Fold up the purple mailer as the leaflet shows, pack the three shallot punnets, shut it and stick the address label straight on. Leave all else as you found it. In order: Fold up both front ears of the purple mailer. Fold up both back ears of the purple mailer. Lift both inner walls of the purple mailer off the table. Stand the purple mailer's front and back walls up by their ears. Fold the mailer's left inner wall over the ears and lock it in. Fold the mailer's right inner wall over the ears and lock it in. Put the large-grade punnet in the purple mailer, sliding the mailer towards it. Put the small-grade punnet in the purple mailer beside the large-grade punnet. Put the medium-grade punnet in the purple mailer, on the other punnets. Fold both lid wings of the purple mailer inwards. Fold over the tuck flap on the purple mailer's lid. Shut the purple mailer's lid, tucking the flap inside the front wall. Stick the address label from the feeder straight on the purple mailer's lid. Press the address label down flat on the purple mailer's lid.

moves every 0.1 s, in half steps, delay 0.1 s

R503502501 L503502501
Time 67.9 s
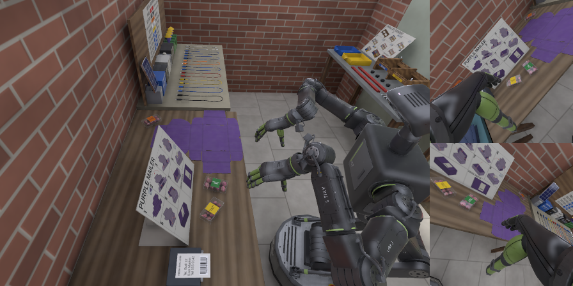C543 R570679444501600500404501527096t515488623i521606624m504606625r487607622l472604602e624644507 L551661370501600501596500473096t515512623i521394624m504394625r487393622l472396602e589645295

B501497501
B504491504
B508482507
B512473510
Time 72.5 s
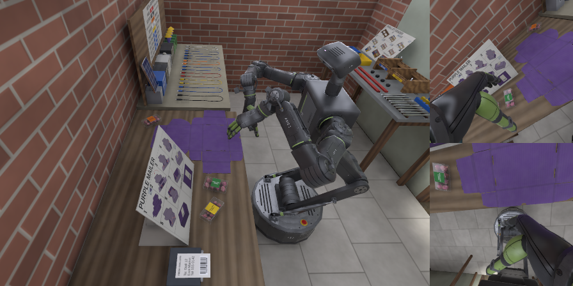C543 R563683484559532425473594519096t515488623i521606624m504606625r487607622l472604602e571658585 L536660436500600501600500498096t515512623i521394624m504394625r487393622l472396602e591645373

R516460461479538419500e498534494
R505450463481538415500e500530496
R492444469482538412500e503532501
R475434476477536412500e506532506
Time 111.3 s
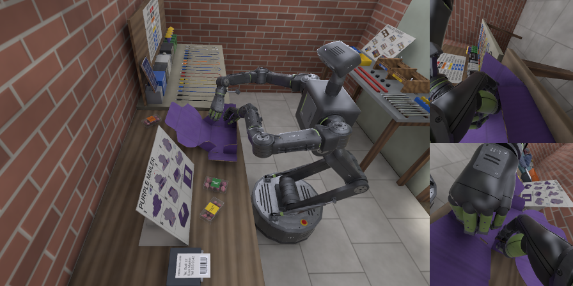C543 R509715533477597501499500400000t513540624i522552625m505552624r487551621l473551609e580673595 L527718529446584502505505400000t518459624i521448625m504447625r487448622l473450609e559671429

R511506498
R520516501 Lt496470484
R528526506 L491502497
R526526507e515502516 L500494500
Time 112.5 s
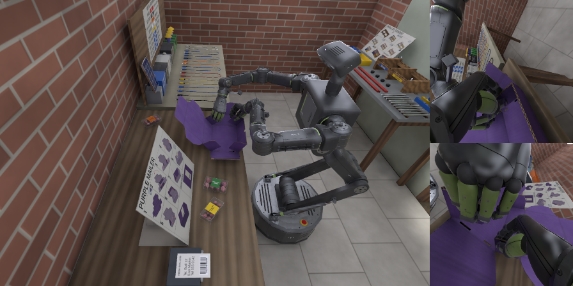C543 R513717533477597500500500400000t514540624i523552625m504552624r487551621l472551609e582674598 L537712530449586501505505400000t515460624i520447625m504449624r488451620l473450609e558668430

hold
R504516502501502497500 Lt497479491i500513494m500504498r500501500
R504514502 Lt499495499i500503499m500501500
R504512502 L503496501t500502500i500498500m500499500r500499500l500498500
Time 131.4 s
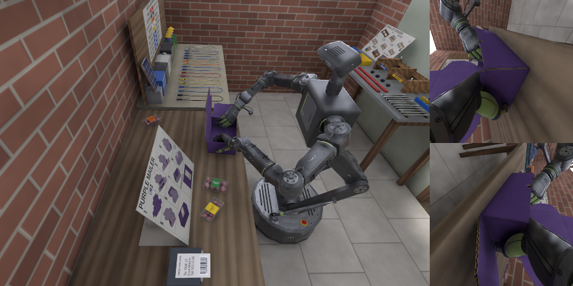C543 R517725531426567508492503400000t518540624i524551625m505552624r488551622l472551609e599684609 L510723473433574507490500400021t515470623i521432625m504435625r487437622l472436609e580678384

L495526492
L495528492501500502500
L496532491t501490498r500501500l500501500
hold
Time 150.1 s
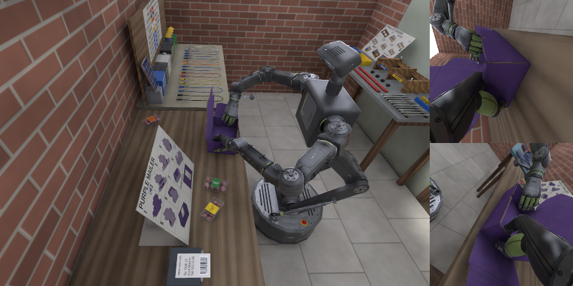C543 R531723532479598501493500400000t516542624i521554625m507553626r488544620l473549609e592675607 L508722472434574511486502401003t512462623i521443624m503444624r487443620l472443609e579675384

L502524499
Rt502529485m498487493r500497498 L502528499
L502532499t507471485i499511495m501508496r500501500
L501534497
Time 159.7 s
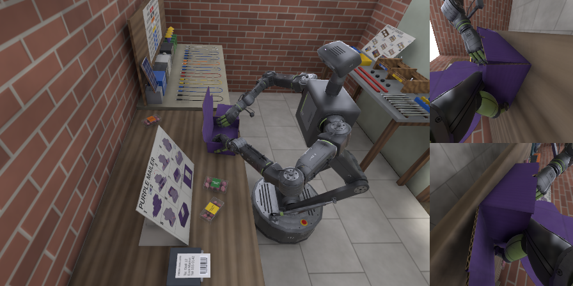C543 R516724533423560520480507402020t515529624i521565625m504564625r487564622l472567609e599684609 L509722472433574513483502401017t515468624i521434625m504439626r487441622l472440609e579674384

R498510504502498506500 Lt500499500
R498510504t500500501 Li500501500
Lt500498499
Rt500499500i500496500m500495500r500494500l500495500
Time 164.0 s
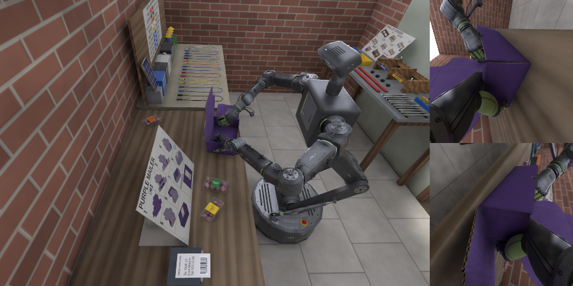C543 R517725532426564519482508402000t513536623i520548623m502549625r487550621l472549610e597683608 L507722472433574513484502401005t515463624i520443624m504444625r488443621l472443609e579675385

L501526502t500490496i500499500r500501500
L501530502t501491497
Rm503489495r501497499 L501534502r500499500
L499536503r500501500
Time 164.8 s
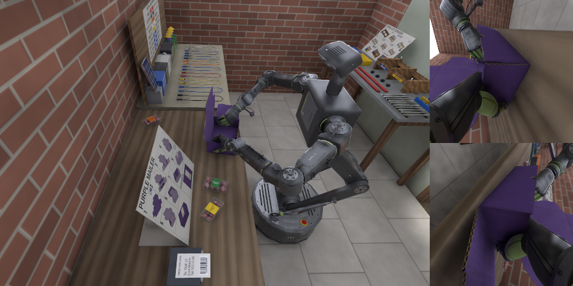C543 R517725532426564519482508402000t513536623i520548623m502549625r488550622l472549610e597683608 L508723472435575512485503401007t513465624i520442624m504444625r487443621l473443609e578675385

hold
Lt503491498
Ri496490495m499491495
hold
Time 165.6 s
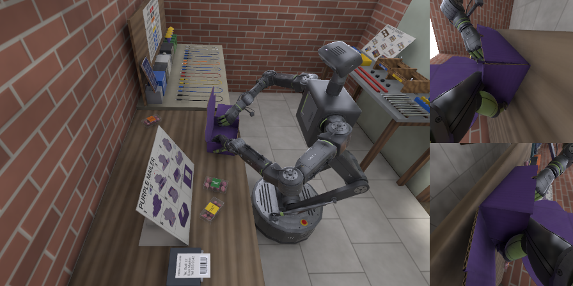C543 R517725533426564519482508402000t514536623i520548624m505549625r488550622l472549609e597683608 L508723473435575513485503401007t513465624i520442624m504444625r488444621l473443609e578675385

Ri500487493
hold
hold
Ri501485493
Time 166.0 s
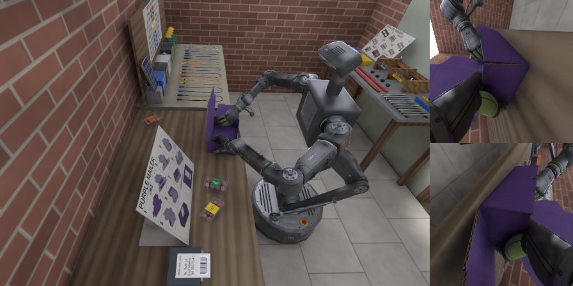C543 R517725533426565519482508402000t514536623i518548623m505549625r488550622l472549610e597683608 L508724473435575513485503401007t513465624i520442624m504444625r488444621l473443609e578675385

hold
hold
Ri499488494l499499499
hold
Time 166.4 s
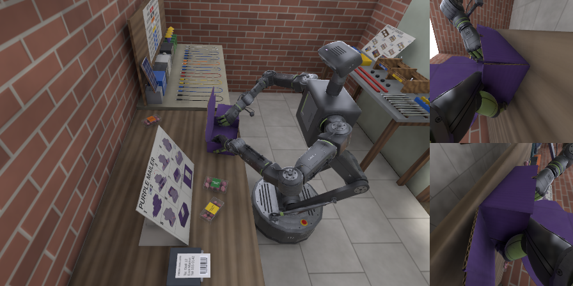C543 R517725533426564519482508402000t514536623i519548624m505549625r488550622l472549609e597683608 L508724473435575513485503401007t513465624i520442624m504444625r488444621l473443609e578675385

Lt504486496i500502500m501502499r500501500
Ri501486492 Lt505478492i500506498m501504498r500502499
Lt505475490i500507497m500505497
Lt505475490i500506498m500506498r500502499l500501500
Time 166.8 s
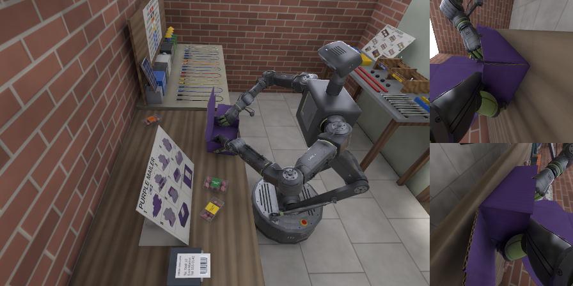C543 R517725533426564519482508402000t514536623i519548623m505549624r488550622l471549609e597683608 L508724472435575512485503401005t513464624i521445623m504445624r488444621l473443609e578675385

hold
hold
hold
L500530500500508507500t505478492m500505498
L500522500500510507500t502490497i500502499m500502499r500501500
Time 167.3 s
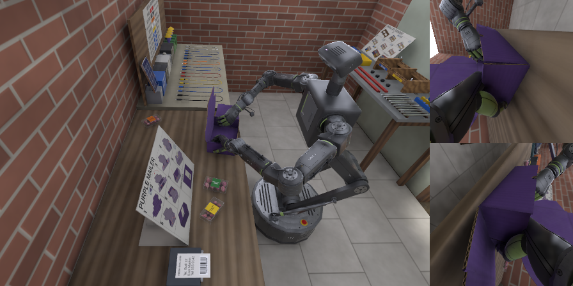C543 R517725533426564519482508402000t514536623i519548623m505549624r488550622l471549609e597683608 L508724472435575513484502401004t513464624i521445623m504445625r488444621l473443610e578675385

L501514502500508507500t500501500i500499500m500499500r500499500l500499500
L501504502t500502500i500497500m500497500r500497500l500497500
L502498506t500504500i500496500m500495500r500495500l500495500
L502492506t500511499i500487501m500487500r500491500l499486500
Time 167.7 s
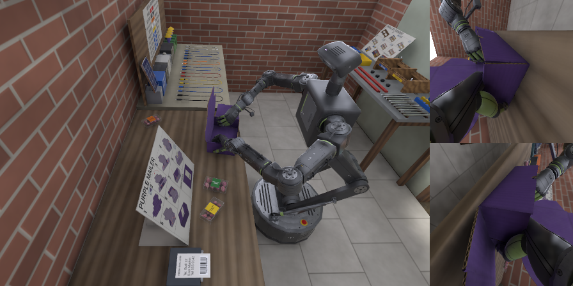C543 R517725533426564519482508402000t514536623i519548623m505549624r488550621l471549609e597683608 L508723473434574514481501402013t513469624i521441623m504441625r488441621l473439610e578675385

L502492506t501512500m500487501r500490500
Lt502508500i500492501r500490501l500490500
Lt501502500i500497501
Lt501499500m500499500
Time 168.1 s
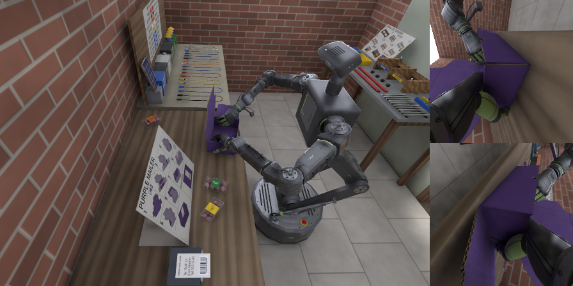C543 R517725533426564519482508402000t514536623i519548623m505549624r488550621l471549609e598683608 L508721473433573515480502402033t515478624i521430625m504429626r488430622l472427610e578675385

L500502500499500498500
L503490498497498485500i500499500
Ri500487493m500489493r500498499l499500501 L508478497494498473500
Rl501499500 L511474495493498467500
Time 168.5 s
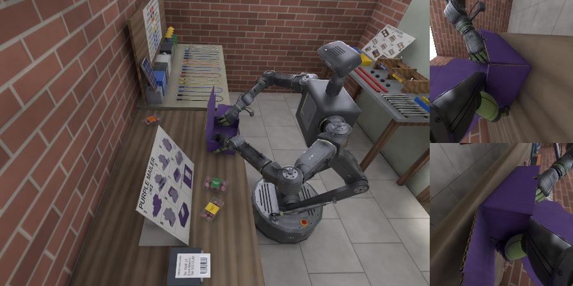C543 R517725533426564519482508402000t514536623i521548623m503549624r488549621l471549609e598683608 L510718473444582512481502402033t515477624i521429625m504429626r488429622l473427610e577672386

L511474495492498465500
Ri499489495m503490494l502499499 L510472494492496465500e480466517
L511474495492496465500
Ri498491496m503490495r500499500 L508474495492498465500
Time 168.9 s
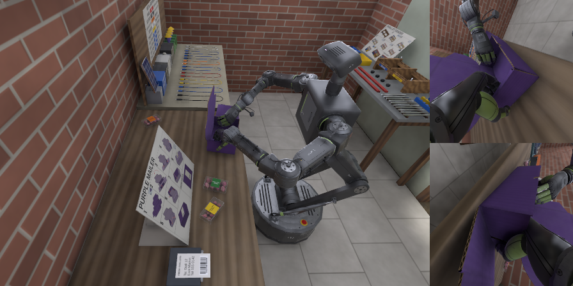C543 R517725533426565519482508402000t514536623i523548624m502549624r488549621l473548609e598683608 L513713471465593507484501401033t515477624i521429625m504429626r488429622l473427610e573666390

Ri497494497 L508474495493498467500
Ri497493497m503489494 L509474496493496467500
Ri498489495 L510476494493496467500
Ri498487494 L506480487494498473500
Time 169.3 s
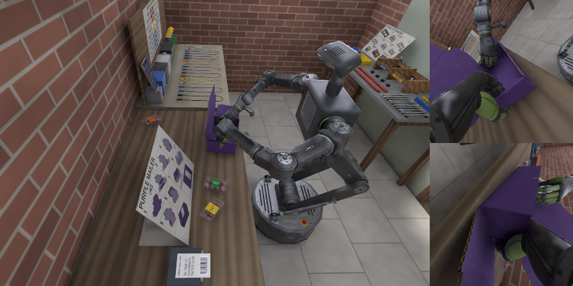C543 R517725533426565519482508402000t514537622i521550624m505550624r487550621l473548609e598683608 L516707470490599502486501401033t515477624i521429625m504429626r488429622l473427610e569662395

L501486480495498482500
Rt506527488i499485493m499488493l499500500 L499498477
Ri501482491 L497508481
Ri500484492 L498518489
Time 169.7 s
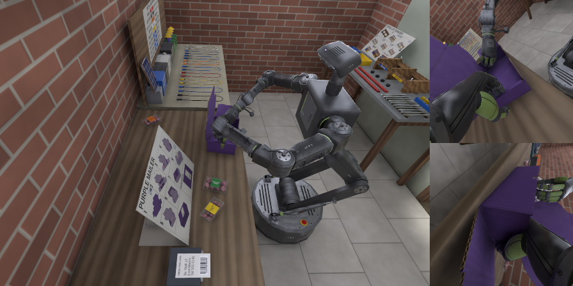C543 R517725533426564519482508402000t515536623i522548624m506549624r487550622l473548609e598683608 L517705466498600500487500401036t515477624i521427625m504425627r488429622l473427610e568662396

Rt505528487i498491495 L500522496500500500500i500502500m500505498
L500526496m501506498
L500532496i500502500m501506499e498504501
L498534494
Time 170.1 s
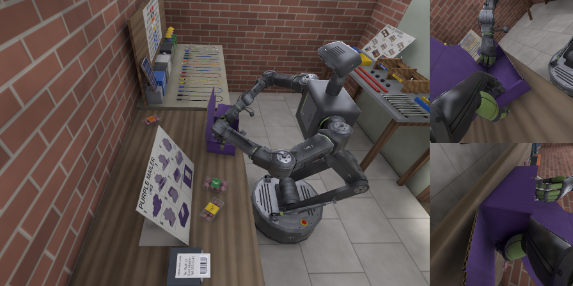C543 R517725533426564519481508402000t514536623i522549624m506549624r487550622l473549609e597683608 L517707466498600503487502401034t515477624i521429625m504427625r488429622l473427610e569662395

L498538494m500506499
hold
L499536491
hold
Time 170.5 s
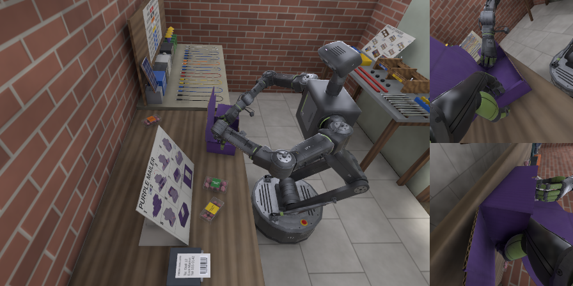C543 R517725533426564519481508402000t514536623i522549624m506549624r487550622l473549609e597683608 L517707467498600504486503401033t515477624i521431624m504429625r488429622l473427610e569663395

Ri498489495m499488493r500497499l501499500 Li500498502
hold
hold
Rt504520492i499491496m502491495r500498499 L498520489i500497502m501505500
Rt502507498i500497499m502497499r500499500l500499500 L498508489
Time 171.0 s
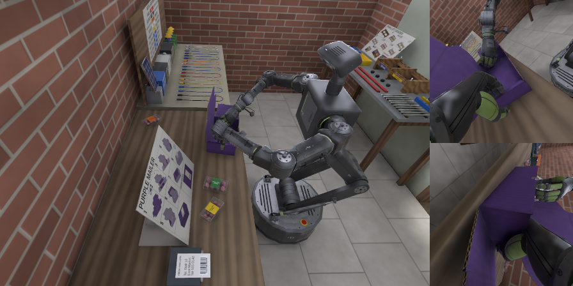C543 R517725533426565519482508402000t514536623i521549624m504550624r486550622l473549609e597683608 L517707466498600503486503401035t515477624i521429626m504427626r488429622l473427610e569662395

R500516507t500499500i501501500m501501500r500501500l500501500 L498504489
R504512507498500501500t500497500i501503500m499503500r500504500l500503500 L499504491i500499500m500508498
R517494504496498500500t500496500i500506500m499505500r499507501l500505500 L499508491m500510497
R529474501494496502500t501495500i500510500m500510500r500509500l500515500 L500514493i500501499m500511496
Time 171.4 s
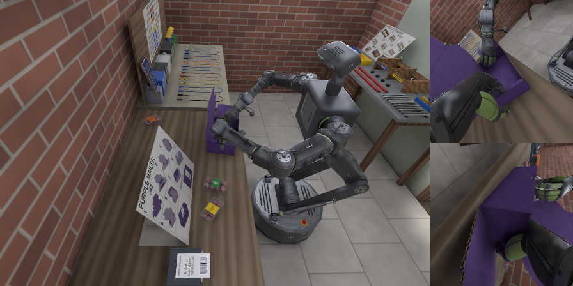C543 R519724533427566517482506402007t513532623i521554624m504554625r486556622l473553609e598682609 L517706465498600501486501401035t515477624i521429626m504427626r488429622l473427610e569662395

R537454498492494503500t501497501i500509501m500510500r501508499l499514501 L500520493m500511496
R537446495490494499500t501501501l501507499 L501524494i500499499
R533434496492496491500m500502501r501502500l500502499
R526424500494498483500 Li501494501
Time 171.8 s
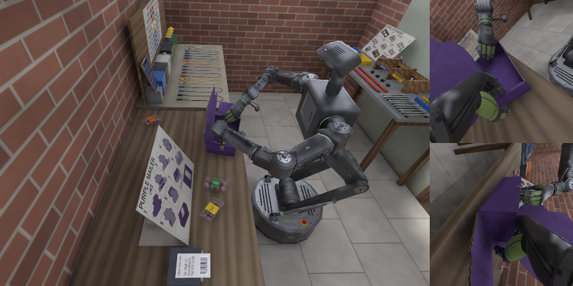C543 R526712532428569511486501401015t515531624i521561625m504563625r487563622l473563609e602676613 L517708465498600502486501401029t515477624i521430625m504436622r488429622l473427610e569663395

R519426511490498478500m500499500l499501500 Li500498500m500500501
R513440527485500474500 Lm500497502
R508462542478502474500r501496499 L502512499i500501500m500495503
R506480551472502475500 Lm500493504
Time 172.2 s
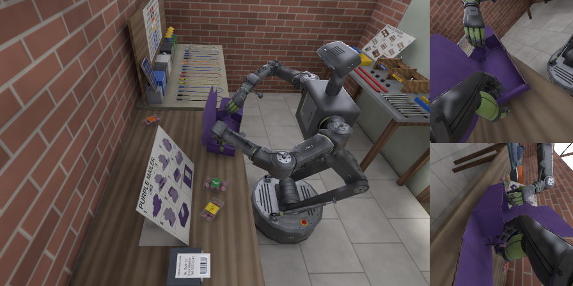C543 R530700537442581502485492401014t515532624i521561625m504563625r488562622l472564609e606667617 L516708464498600501487501401029t515477624i521429625m504438621r488429622l473427610e569663395

R505490556470502476500r500499500 Lm500492504
R503492557470502476500r500501500 Lm499490505
R503496557472504478500 Lm499489505
R506498561472504478500r500501500 Lm499489505
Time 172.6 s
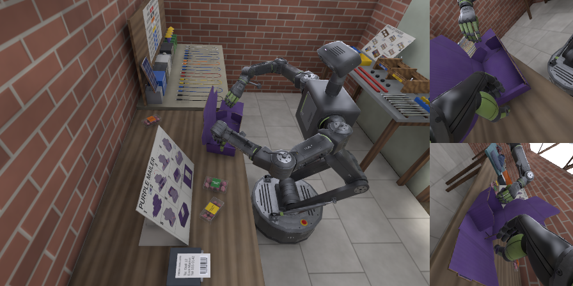C543 R531698549457589484480473406014t515532624i521561625m504562625r488562622l472564609e616666621 L517708465498600501487501401030t515477624i521429625m504435622r488429622l473427610e569663395

R508504571470504483500 Lm499488506
R510514582469506489500 Lm499489506
R513524594470510493500 Lm499490505
R513530594472510497500 Lm499491504
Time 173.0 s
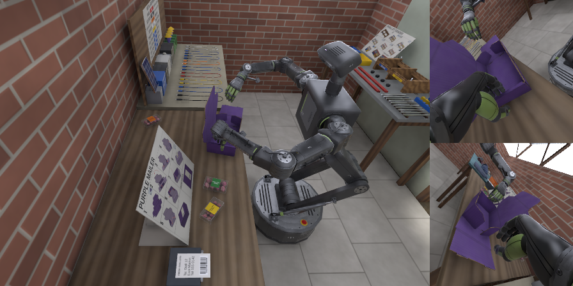C543 R534700566463586465472454416014t515532624i521561625m504562625r488562622l472564609e627665624 L517707465498600502486502401034t515477624i521429625m504427625r488429622l473427610e569662395

R509532566481506500500
R503534534489504502500 Lm500496503
R500538519494502502500
R501538516496500500500 Li499502500m500498503
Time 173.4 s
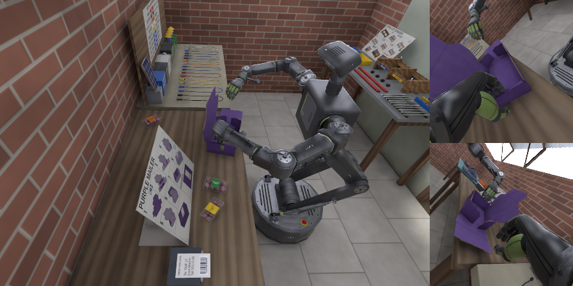C543 R536707577461581457470444423014t515532624i521561625m504562625r488562622l472564609e631665624 L517707465497600503486502401036t515477624i521428625m504425626r488429622l473427610e569663395

R503534515496500500500
R501522509 Lm499500502
hold
R498502497500500500500 Lm499500502
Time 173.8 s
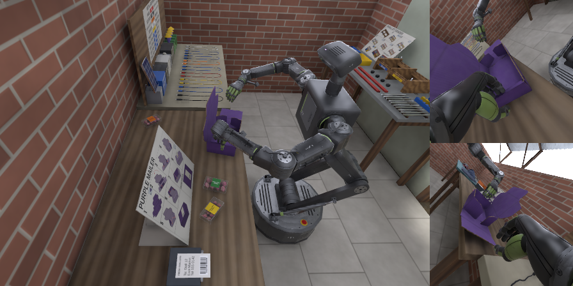C543 R536711579461580456470443424014t515532624i521561625m504562625r488562622l472564609e630666624 L517707465497600503486502401034t515477624i520430625m504426626r488429622l473427610e569663395

Lm499501501
Li501500500
Lm499501501
Lm500502501
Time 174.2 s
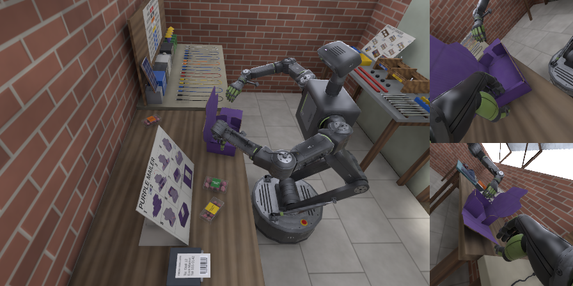C543 R536711579461580455470443424014t515532624i521561625m504562625r488562622l472564609e630667624 L517707465498600503486502401033t515477624i521431625m503427627r488429622l473427610e569663395

R498502497 Li500498501
Lm500503500
Li500497501
R499502498 Li500496502m500503499
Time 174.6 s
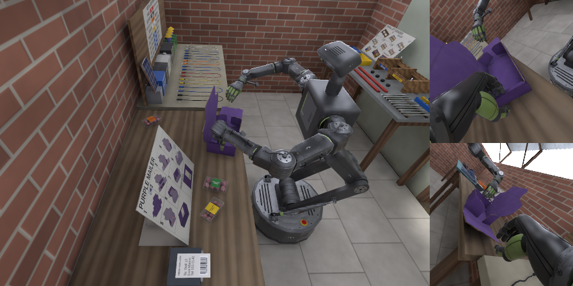C543 R536711579461580455470443424014t515532624i521561625m504562625r488562622l472564609e630667624 L517707465498600502486502401033t515477624i521432625m503427627r488429622l473427610e569663395

Lm501504499
Li501495502m501504498
L500516496
L500508496i501494502m500505498
R499502498 L501498494i500494501m500505498
L502488496i500494501m500506498
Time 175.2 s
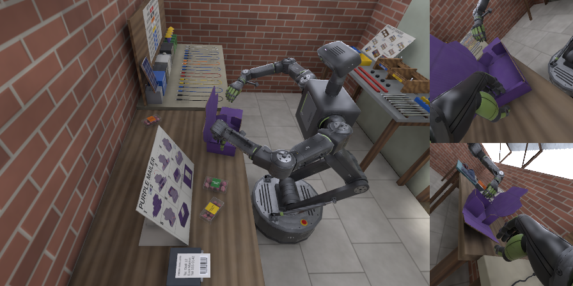C543 R536711579461580455470443424014t515532624i521561625m504562625r488562622l472564609e630667624 L517706465499600501487501401034t515477624i522428627m504429626r488429622l473427610e569662395

L502486499i500499499m500504498
Li500503499m500499500
L500500500m500497501
hold
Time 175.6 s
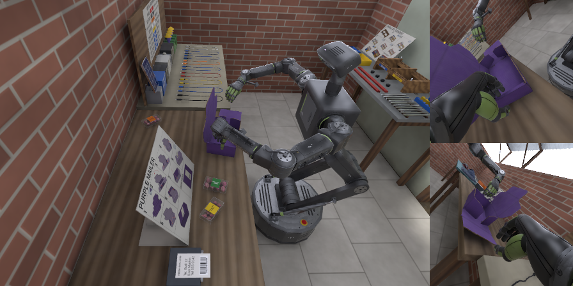C543 R535711579461580455470443424014t515532624i521561625m504562625r488562622l472564609e630667624 L517704464498600500487500401033t515477624i521428626m504431625r488429622l473427610e569661395

hold
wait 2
L503500501
hold
hold
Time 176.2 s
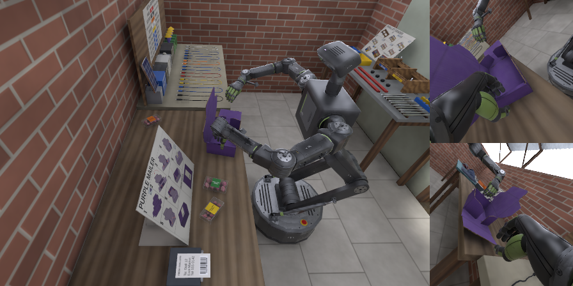C543 R536711579461580455470443424014t515532624i521561625m504562625r488562622l472564609e630667624 L517704465498600500487500401033t515477624i521429626m504429625r488429622l473427610e569661395

R500502493501500502500m500499500r500499500 L501502497
R490504459503504508500t500504500i500496500m500495500r500495500l500496500 L500506493500504500500
R482508424507508515500 L499508491500506500500
R480512413508508516500t500504500i500496500m500495500r500495500l500496500e490528495 L499510491500506500500
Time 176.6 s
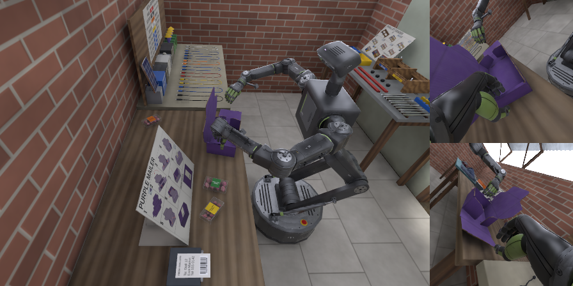C543 R533712570455579459471443423008t515535624i521558625m504558625r488558622l472561609e629668624 L516705464498600500484500401033t515477624i521429626m504429625r488429622l473427610e569661395

R481512422506506517500t500504500i500496500m500495500r500495500l500496500e485540491 L500512493500506500500
R481518434505504516500i500496500m500495500r500495500l500496500e482548487 L501514497
R479522445507504515500t500504500i500496500m500495500r500495500l500496500e479548485 L501516497
R479524449506502513500t500504500i500495500l500495500e478546484 L501520497
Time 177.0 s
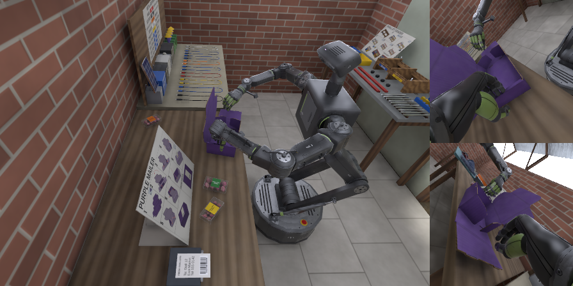C543 R527716554444575465475445420000t515540624i521553625m504551625r488552622l472556609e625678621 L516706463498600501482501402033t515477624i521430625m504429625r488429622l473427610e569662395

R481522453505502511500t500504500e479542482 L501524497
R488516470t501504499i499498499m500498499e486522490
Rt502515494i499492496m501496498 L501524494
Rt502518493i499490496m501495498
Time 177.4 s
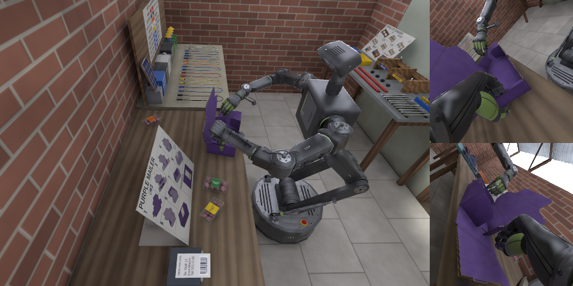C543 R525718549441573467477445420000t515543624i521552625m504550625r488551622l472553609e622684619 L516706463498600502482502402032t515477624i521431625m504430625r488429622l473427610e569663395

Rt501508497i499494498m500498499 Li499497501m500499500
Rt501501500i499497500m499500500 Lm500498500
Rt500501499i499498499
R500502500
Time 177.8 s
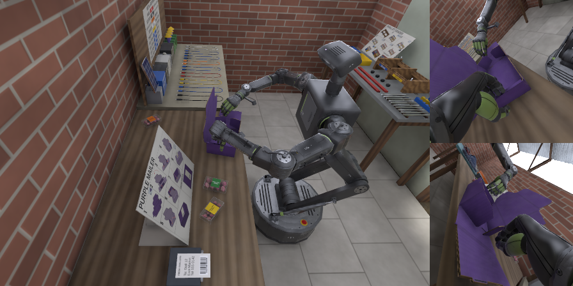C543 R525718549441573467477445420000t515542624i521552626m503550625r488551622l472553609e622683619 L517706463498600503482502402033t515477624i521431625m504429625r488429622l473427610e569663395

Rm501500500 Li500496501m500500501
Rt501504499 Lm500501500
Rt501504499
Ri501500500 Lm500501500
Li500495502
R496504491
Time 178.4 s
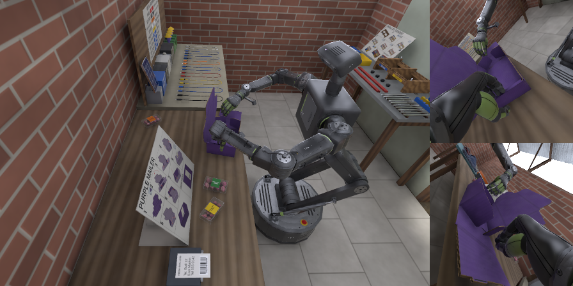C543 R525718549441573467477445420000t514540624i522549625m504550625r488551622l472553609e622683619 L516706463498600503482502402033t515477624i521431625m504429625r488429622l473427610e569663395

R493504474i500501500
R490506459 Li500494501
R490504454
R491504456 Li500495501
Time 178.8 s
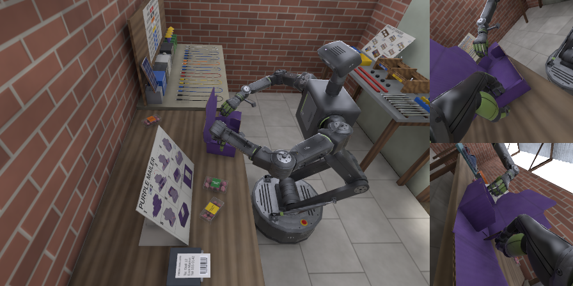C543 R523719541441574467477445420000t514540624i521549625m504550625r488551622l472553609e617685617 L516706463498600503482502402033t515477624i521429625m504429625r488429622l473427610e569663395

R491506456
R491506456
R491504456498500501500t501504499 Li500495502
R493504471
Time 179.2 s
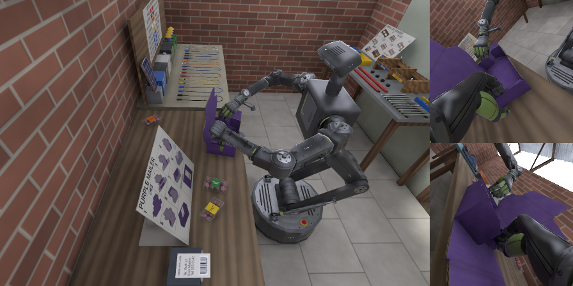C543 R521720532441573467477445420000t514540624i521549625m504550625r488551622l472553609e610685615 L516706463498600503482502402033t515477624i521429625m504429625r488429622l473427610e569663395

R500502493
R512500519t500503499
R523496543i500502500
R531496552t500503498e552490521
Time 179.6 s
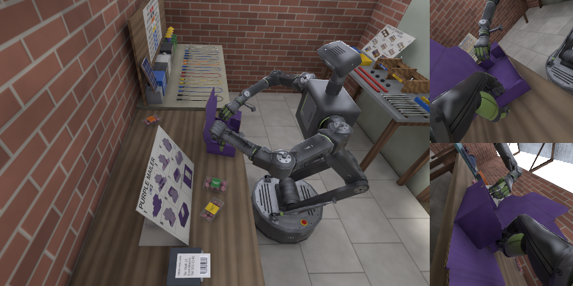C543 R524719535440573467477444420000t514540624i521549625m504550625r488551622l472553609e614685616 L516706463498600503482502402033t515477624i521429626m504429625r488429622l473427610e569663395

R536496546
R543498530
R550502508i501502500
R543504489i501502500 Li500494500
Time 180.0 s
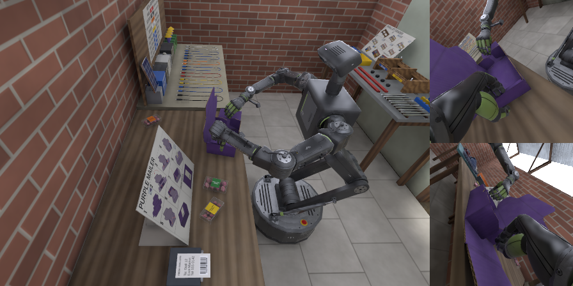C543 R534718542440573466477444420000t514540623i521549625m504550625r488551622l472553609e625681620 L516706463498600503482502402033t515477624i521430626m504429625r488429622l473427610e569663395

R523506473
R505508463i500502500
R496508457i500502500
R492508455i500502500
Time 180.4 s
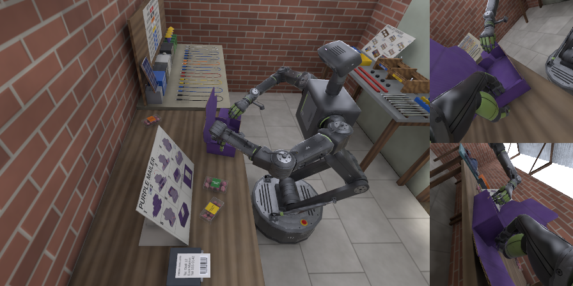C543 R536719533440573466477444420000t514540623i521549625m504550625r488551622l472553609e622680620 L516706463498600503482502402033t515477624i521429625m504430625r488429622l473427610e569663395

R491508456i500502500 Li500495502
R493506467 Lm500499500
R497502485
R501490509
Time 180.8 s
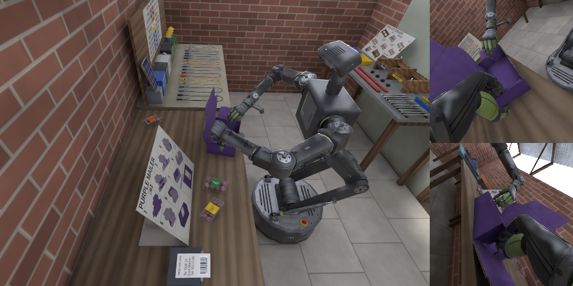C543 R535719528440573467477445420000t514540623i521549625m504550625r488551622l472553609e614677619 L516706463498600503482502402034t515477624i521429625m504429625r488429622l473427610e569663395

R501470531
R502458544503498498500
R501454547506496494500
R499450546509496487500
